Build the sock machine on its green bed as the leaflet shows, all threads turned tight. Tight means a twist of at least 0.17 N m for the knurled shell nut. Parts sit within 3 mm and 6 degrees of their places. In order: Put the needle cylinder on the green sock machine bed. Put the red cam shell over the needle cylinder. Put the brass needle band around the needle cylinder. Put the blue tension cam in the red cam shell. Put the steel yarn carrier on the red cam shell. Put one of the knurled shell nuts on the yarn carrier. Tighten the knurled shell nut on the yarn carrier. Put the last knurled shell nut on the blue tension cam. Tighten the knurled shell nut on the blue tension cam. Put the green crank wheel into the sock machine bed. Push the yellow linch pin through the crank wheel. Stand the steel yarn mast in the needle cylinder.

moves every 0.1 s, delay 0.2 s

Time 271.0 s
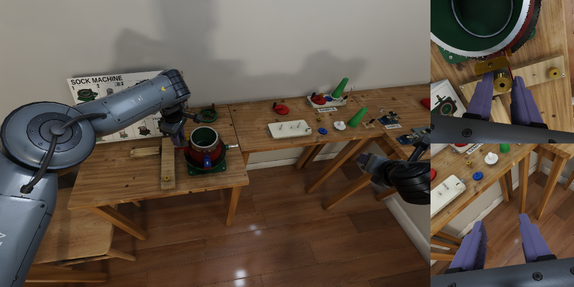C553 R623624328535567565588500453045e640565221 L464644363500600500486500401026e439556293

L500500500500446500500
L500500500500446500500
L500500500500446500500e502503500
L500500500500446500500e500500500
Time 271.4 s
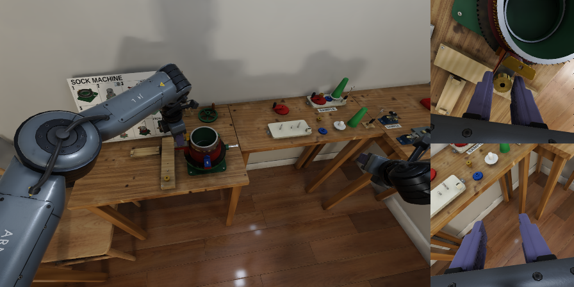C553 R623624328535567565588500453045e640565221 L464644363500600500564500423026e440561294

L500500500500446500500e499499500
L500501500500445500500e500500500
L500500500500445500500e500500500
L501500500500446500500e500499500
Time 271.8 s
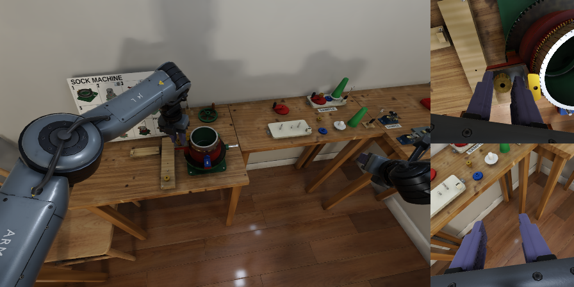C553 R623624328535567565588500453045e640565221 L464644363500600500600500496026e440561294

L500500500500446500500
L500500500500446500500e500501500
L500500500500445500500e499499500
L500499500500445501500e501498500
